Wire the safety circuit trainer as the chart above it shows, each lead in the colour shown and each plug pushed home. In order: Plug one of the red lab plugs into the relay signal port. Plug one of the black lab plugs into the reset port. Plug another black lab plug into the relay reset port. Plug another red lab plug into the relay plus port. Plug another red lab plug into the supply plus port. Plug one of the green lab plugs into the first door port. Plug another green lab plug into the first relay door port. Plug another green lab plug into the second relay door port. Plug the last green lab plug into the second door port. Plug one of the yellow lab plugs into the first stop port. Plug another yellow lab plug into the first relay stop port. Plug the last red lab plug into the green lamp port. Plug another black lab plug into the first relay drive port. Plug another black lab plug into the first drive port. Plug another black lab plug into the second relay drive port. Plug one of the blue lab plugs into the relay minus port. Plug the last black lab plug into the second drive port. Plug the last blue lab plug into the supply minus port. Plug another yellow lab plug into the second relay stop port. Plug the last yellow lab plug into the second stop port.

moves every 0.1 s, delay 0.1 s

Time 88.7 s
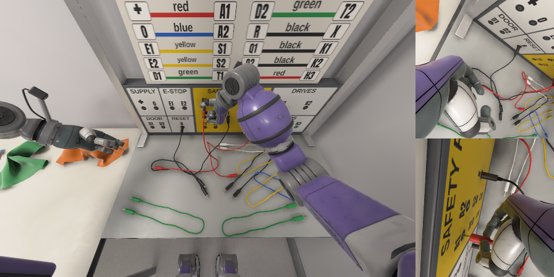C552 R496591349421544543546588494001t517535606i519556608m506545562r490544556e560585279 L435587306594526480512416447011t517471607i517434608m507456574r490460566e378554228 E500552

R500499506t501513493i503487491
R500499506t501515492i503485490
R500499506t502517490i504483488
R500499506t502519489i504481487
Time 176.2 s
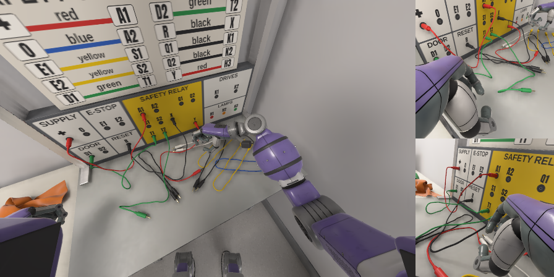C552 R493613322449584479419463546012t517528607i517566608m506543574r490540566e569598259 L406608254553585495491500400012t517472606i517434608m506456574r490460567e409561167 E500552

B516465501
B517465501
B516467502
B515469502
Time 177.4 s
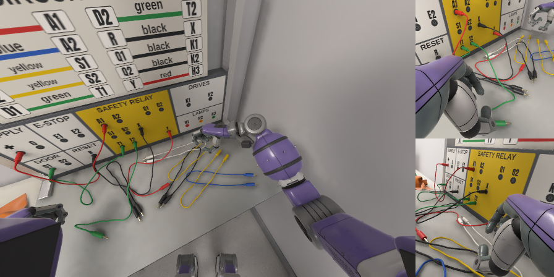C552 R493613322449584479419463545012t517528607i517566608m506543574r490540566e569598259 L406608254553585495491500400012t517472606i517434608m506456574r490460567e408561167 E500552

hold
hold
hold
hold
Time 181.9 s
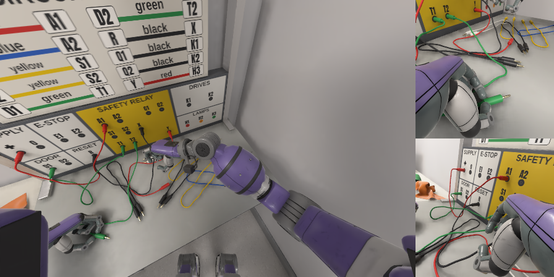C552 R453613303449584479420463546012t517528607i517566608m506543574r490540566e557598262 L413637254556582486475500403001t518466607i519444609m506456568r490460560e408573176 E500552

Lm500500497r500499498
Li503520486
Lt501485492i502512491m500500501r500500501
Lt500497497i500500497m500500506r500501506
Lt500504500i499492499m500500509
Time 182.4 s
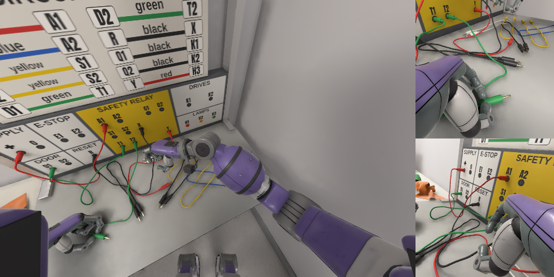C552 R453613303449584479420463546012t517528607i517566608m506543574r490540566e557598262 L413637254556582486476500403001t518466607i519444608m506457566r490459558e408573176 E500552

Lt500505501i499491500r500501507
Lt499505501i498493501m500500502r500500506
Lt500502499i499498500m500500501
Lt500500499
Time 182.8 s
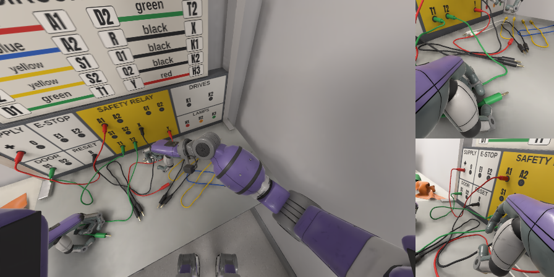C552 R453613303449584479420463546012t517528607i517566608m506543574r490540566e557598262 L413637254556582486476501403010t517471607i518435608m506457573r490460567e408573176 E500552

Li500501500
L501502500500500501500
L502503499500500502500
L503503499500500502500
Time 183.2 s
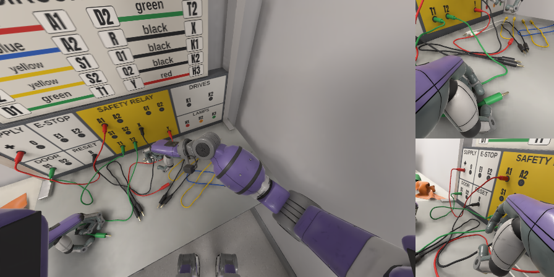C552 R453613303449584479420463546012t517528607i517566608m506543574r490540566e557598262 L413637254555583487476501403009t518470607i518435608m506457574r490460568e409573176 E500552

L503503498500500502500r500499500
L503504498500500502500r500500499
L503504498
hold
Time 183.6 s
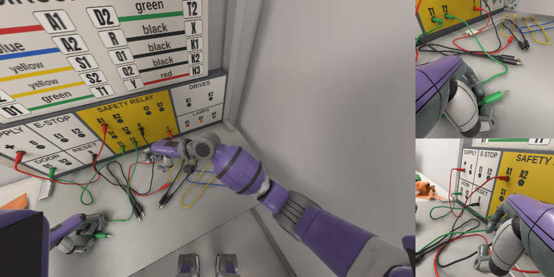C552 R453613303449584479420463546012t517528607i517566608m506543574r490540566e557598262 L414638254552585488476501403009t518470607i518435608m506457574r490460567e410573175 E500552

L502503498499500500500
Lr499500499
hold
Lr500500499
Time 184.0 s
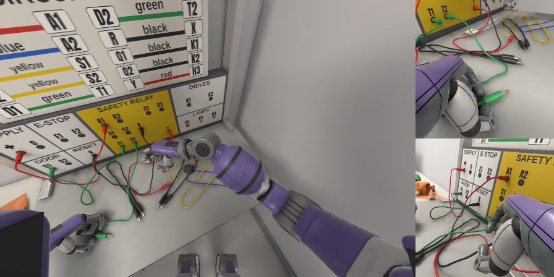C552 R453613303449584479420463546012t517528607i517566608m506543574r490540566e557598262 L414638254551585488476501403009t518470606i518435608m506457574r490460566e410573174 E500552

Lt500496500i501504500
Li501505500
Lt500496500i501505500
Li500505500
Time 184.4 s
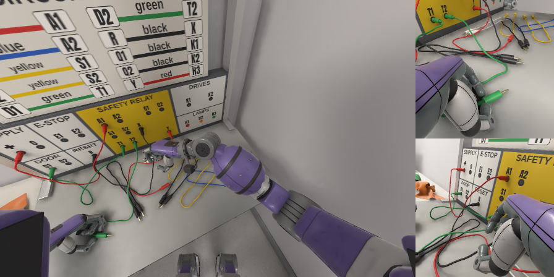C552 R453613303449584479420463546012t517528607i517566608m506543574r490540566e557598262 L414638254551585488476501403004t518467606i519439608m506457574r490460566e410573174 E500552

Li500505500
Lt500497498i501506497
Lt501488493i503513492m500500497r500500497
Lt502480488i504519487
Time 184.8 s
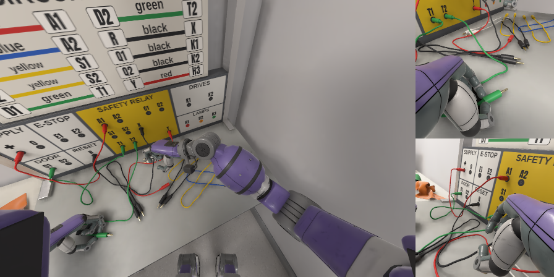C552 R453613303449584479420463546012t517528607i517566608m506543574r490540566e557598262 L414638254551585488476501403001t518466606i519443608m506457574r490460566e410573174 E500552

Lm500500497r500500497
Lt502480489i504518488m500500497r500500497
Lt503480488m500500497
Li504519487m500500497r500500497
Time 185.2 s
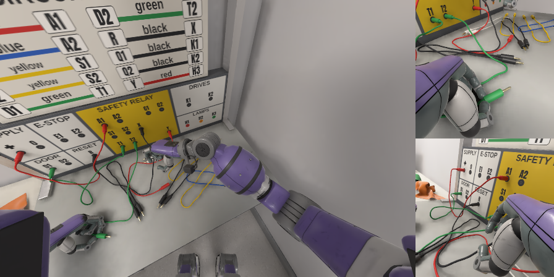C552 R453613303449584479420463546012t517528607i517566608m506543574r490540566e557598262 L414638254551585488476501403000t517464606i519444607m506457570r489459563e410573174 E500552

Lm500500497
Lt503481488i504518488
Lt501489493i502510493m500500502r501500501
L500501498t501500499i500498498r501501504
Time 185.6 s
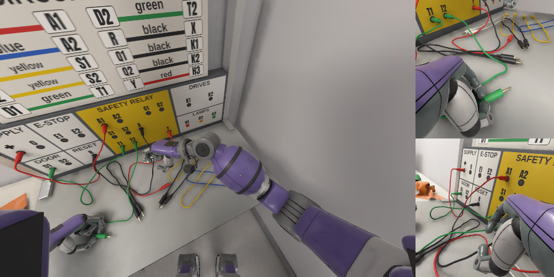C552 R453613303449584479420463546012t517528607i517566608m506543574r490540566e557598262 L414638254551585488476501403000t518464606i519444608m506457566r489459561e410573174 E500552

L500500498t500506500i499492500m500500507r500501505
L501500499499499500500t500507501i499491500r500500505
L504500499500496501500m500500504
L507500498500493502500t500502500i500498500
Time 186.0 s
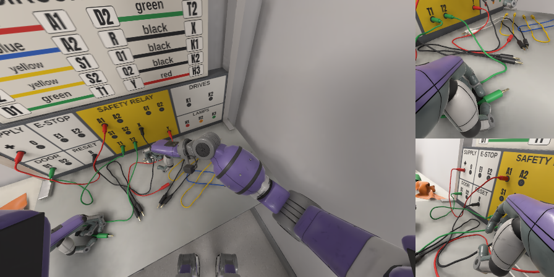C552 R453613303449584479420463546012t517528607i517566608m506543574r490540566e557598262 L415638253551586488477500403008t518470606i518436607m506457573r490460566e412573173 E500552

L507502498500492502500
L506502499500494502500t500499500i500501500
L503503499500497501500
hold
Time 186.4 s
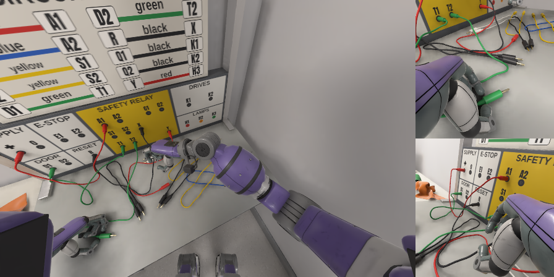C552 R453613303449584479420463546012t517528607i517566608m506543574r490540566e557598262 L417638253549587493486500401010t518471606i518435607m506457574r490460567e415572170 E500552

L501503499
hold
hold
Lr500500499
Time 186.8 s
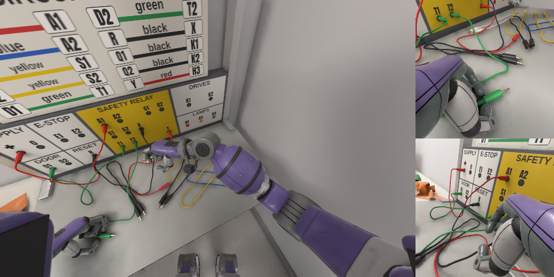C552 R453613303449584479420463546012t517528607i517566608m506543574r490540566e557598262 L417638253548587494487500401009t518470606i518436607m506457574r490459567e416572169 E500552

L500500500500500500500t499500501
hold
Lr500501499
hold
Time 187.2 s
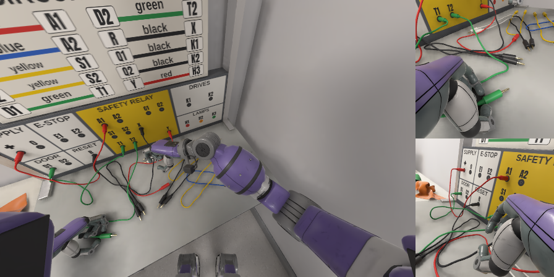C552 R453613303449584479420463546012t517528607i517566608m506543574r490540566e557598262 L417638253548588494487500401009t518470607i518436607m506457574r490459566e416572169 E500552

L500500500500500500500
Lt500501500
hold
hold
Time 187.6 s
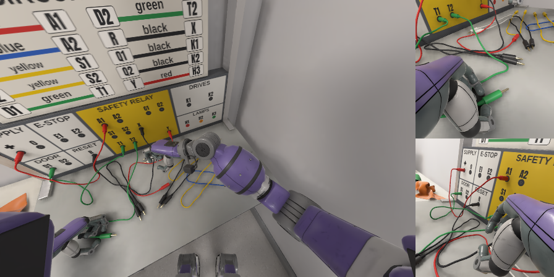C552 R453613303449584479420463546012t517528607i517566608m506543574r490540566e557598262 L417638253548588494487500401009t517470607i518436607m506457574r490460566e416572169 E500552

Lt500501500i500499501
Lt500501500
Li500499500r501500500
hold
L499499500
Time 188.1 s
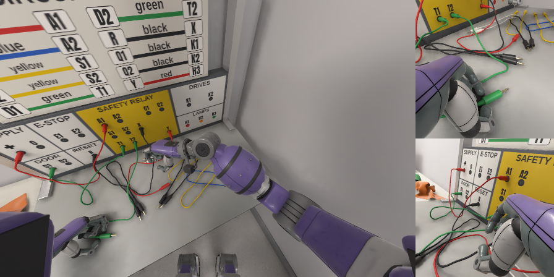C552 R453613303449584479420463546012t517528607i517566608m506543574r490540566e557598262 L417638253548588494487500401010t517471607i518435608m506457574r491460566e416572169 E500552

L496495500500500499500
L493491500
L491488501r499500500
L491486501
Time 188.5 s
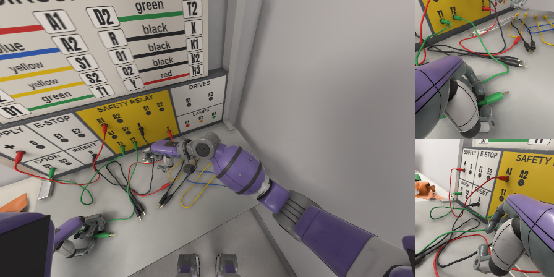C552 R453613303449584479420463546012t517528607i517566608m506543574r490540566e557598262 L415635253549587494487500401011t517471607i518435608m506457574r491460566e415571169 E500552

L491485501
L492487501
L495492501
hold
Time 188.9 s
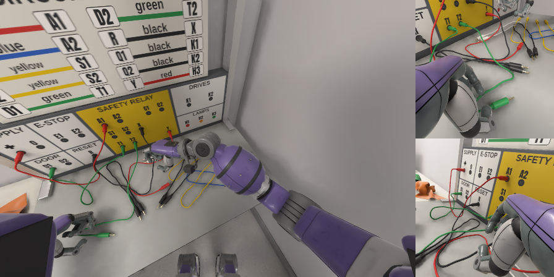C552 R453613303449584479420463546012t517528607i517566608m506543574r490540566e557598262 L411629254549587494487500401011t517471607i518435608m506457574r490460566e413569169 E500552

hold
L501501500500499500500
L505504499500494502500
L510507499500489505500
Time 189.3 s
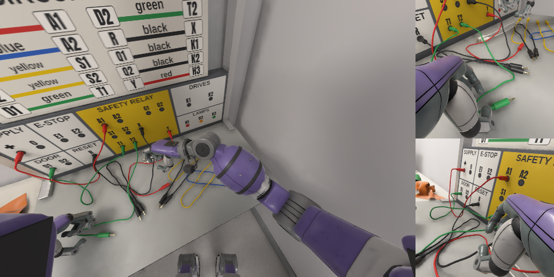C552 R453613303449584479420463546012t517528607i517566608m506543574r490540566e557598262 L412630254548588496491500400011t517471607i518435608m506457574r490460566e414569168 E500552

L514511499500488505500
L515516499500491504500
L511518499500495503500
L506516500500498501500
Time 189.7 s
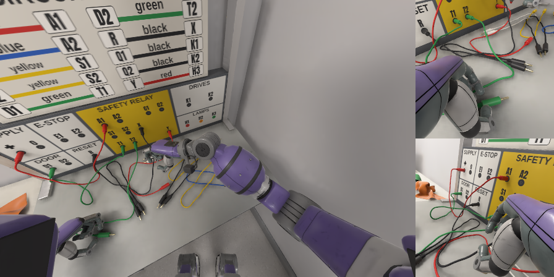C552 R453613303449584479420463546012t517528607i517566608m506543574r490540566e557598262 L417636254542591502504500400011t517471607i518435608m506457574r490460566e423570164 E500552

L502509500
L500503500
hold
hold
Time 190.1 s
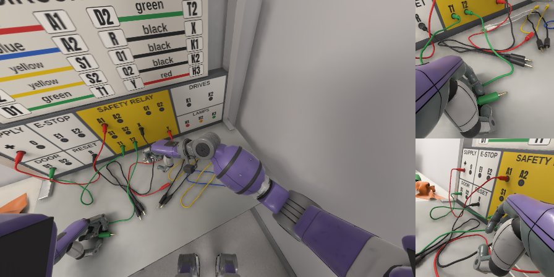C552 R453613303449584479420463546012t517528607i517566608m506543574r490540566e557598262 L418638254543590502505500400010t518471606i518435608m506457574r490460566e423571164 E500552

hold
Lt499495500i500505500
hold
Li500505500
Lt500498500i501505500
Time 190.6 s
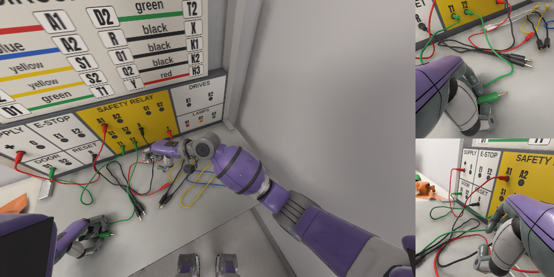C552 R453613303449584479420463546012t517528607i517566608m506543574r490540566e557598262 L418638254542591502505500400004t517467606i518438608m506457574r490460566e423571164 E500552

Li501505500
Lt500499500i501505500
Lt500498499i500505498
Lt501489494i502512493m500500498r500499498
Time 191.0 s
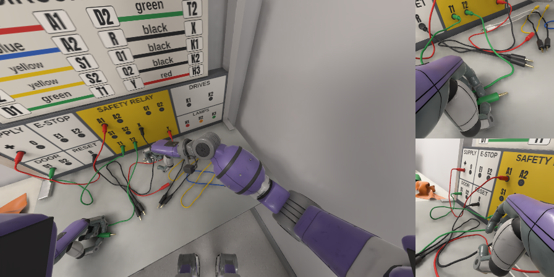C552 R453613303449584479420463546012t517528607i517566608m506543574r490540566e557598262 L418638254542590502505500400002t518466606i519442608m506457574r490460566e423571164 E500552

Lt502481489i504518488m500500497r500500497
Lt502481489i504518488m500500497r500500497
Lt502481489i504518488m500500497r500500497
Lm500500497r500500497
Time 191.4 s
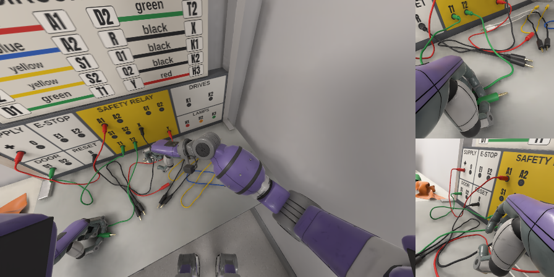C552 R453613303449584479420463546012t517528607i517566608m506543574r490540566e557598262 L418638254542590502505500400000t518465605i519443607m506457571r490460563e423572164 E500552

Li504519488m500500497r500500497
Lm500500497r500499497
hold
L500493500500500500500t502480488i504519487m500500497r500499498
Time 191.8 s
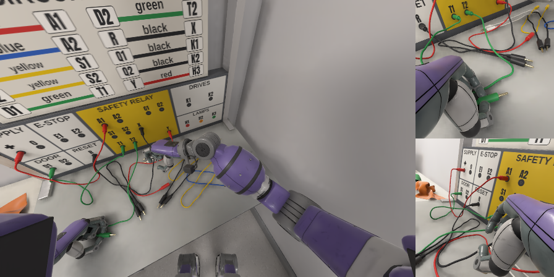C552 R453613303449584479420463546012t517528607i517566608m506543574r490540566e557598262 L418638254542591502505500400000t518464606i519443608m507457566r490459558e423571164 E500552

L498479501
R500500500 L494465505498496499500t503482489i504518488m500499498r500499498
L489459509493489499500t502485491i503516490m500499498
L486462511489482497500t502487493i503514492r500499499
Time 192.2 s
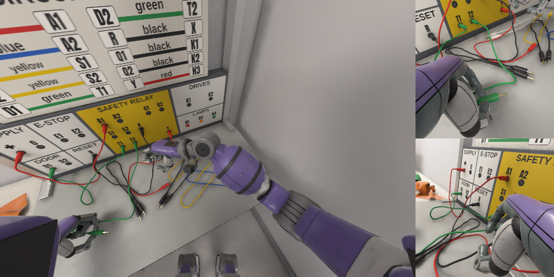C552 R453613303449584479420463546012t517528607i517566608m506543574r490540566e557598262 L416628255543590502510498400000t518464606i518443608m507456564r490458556e422568163 E500552

L484469512486477495500t502485491i503515490m500499499
L484478512485474493500t502483490i503517489
L484483512485472492500t502481488i504519487
L483486513485471491500t503480487i504520486
